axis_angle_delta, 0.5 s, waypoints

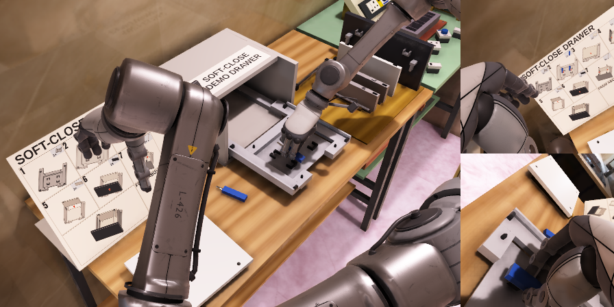R 544 -119 68, 18 0 -98, 0 100 0, 13, tips 16 35 134, 26 64 135, 7 64 136, -11 47 60. L 544 398 427, 0 0 -100, -100 0 0, 104, tips 9 10 133, 25 -112 135, 7 -113 135, -11 -113 131. Base. Camera 66 667 976, 47 -52 -71, -74 -67 0

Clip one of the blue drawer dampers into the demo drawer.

right position: 1.9 -7.6 -0.5; rotation: -0.02 1.00 -0.08 6.0; gripper: 0.0; thumb: 0.2 1.9 -0.7; index: -0.2 -0.9 -0.3; middle: -0.1 -0.9 -0.4; ring: 0.0 0.0 0.0
left position: 0.0 0.0 0.0
base: 0.0 0.0 0.0
